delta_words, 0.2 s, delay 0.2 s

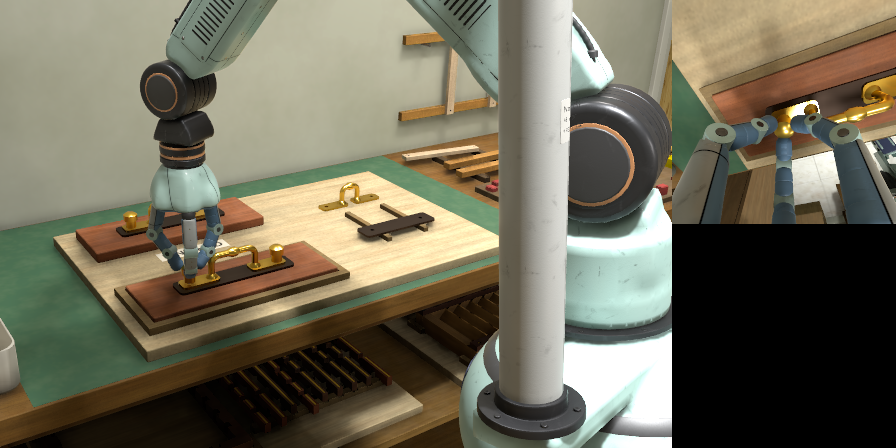R -195 500 1009, 0 100 0, 97 0 -25, 17, tips 0 -17 146, 15 8 146, -14 8 146. Base. Camera 575, 1 40 92, 100 -2 0

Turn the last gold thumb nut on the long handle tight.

R up 6 ccw 12 close 1t500499500i501501500m499501500
